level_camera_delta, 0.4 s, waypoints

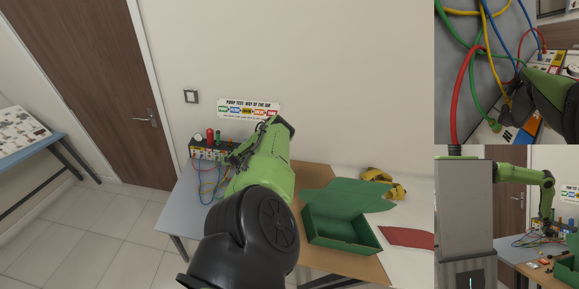R 97 690 640, 48 66 58, -88 38 29, 12, tips 17 27 106, 18 64 106, 6 43 74, -10 40 66. Base. Head -69 40. Camera 733, 0 64 77, 100 0 0

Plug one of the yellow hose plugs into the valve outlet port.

R491482498513514499506t500500500i496511501m500500500r500500500 B500500501
